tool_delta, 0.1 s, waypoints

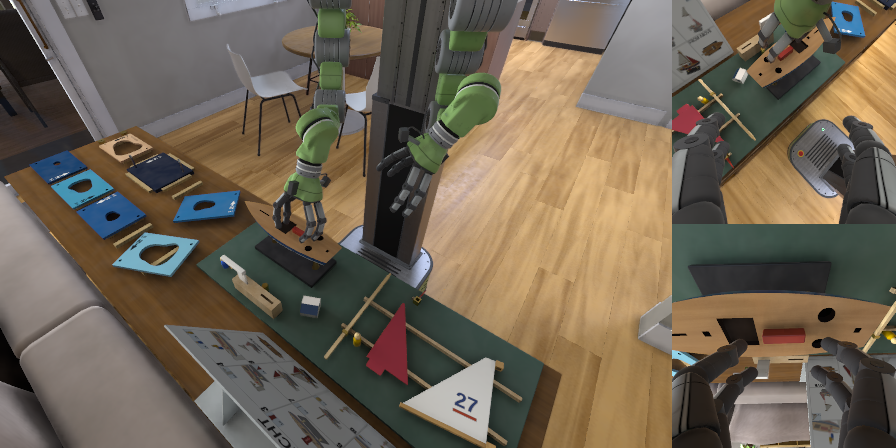R -108 572 570, -25 91 -32, 78 0 -62, 82, tips 18 -48 146, 18 50 147, -18 40 147, -18 -40 147. L 134 468 603, -55 83 -3, -12 -4 99, 126, tips 18 74 147, 18 -74 147, -18 -74 147, -18 74 147. Base. Camera 1452, 0 70 72, 100 1 0

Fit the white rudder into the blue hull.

R472488493500500500533t500484500i500515500m500523500r500477500 L500500500500500500500 B500501500
